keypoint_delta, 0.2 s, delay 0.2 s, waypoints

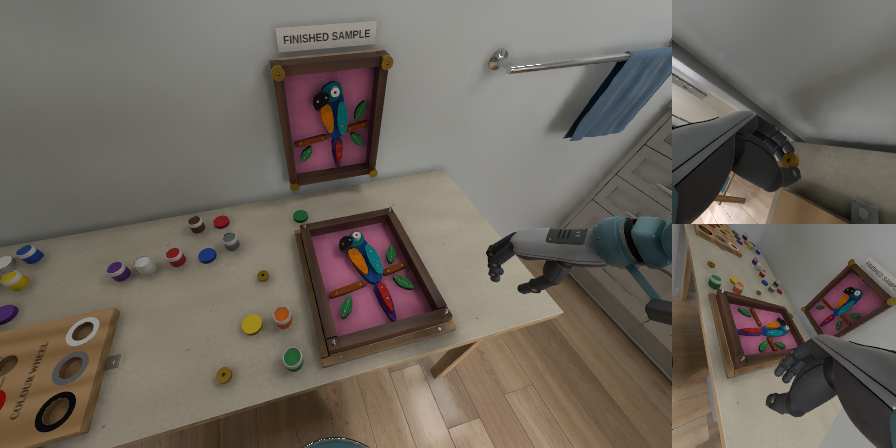R 294 408 235, 0 100 0, -76 0 65, 27, tips 15 26 125, 24 67 126, 6 68 125. L -748 501 -28, 0 100 0, 45 0 89, 19, tips 15 -30 124, 23 -64 125, 6 -63 125. Base. Head 0 49. Camera 553, 0 75 66, 100 0 0

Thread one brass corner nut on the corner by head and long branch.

R500500500503500497497500503t500499500i500500500m500500500 L505481502494500488507501515t501491498i500505498m500504498 B500499500 E496501
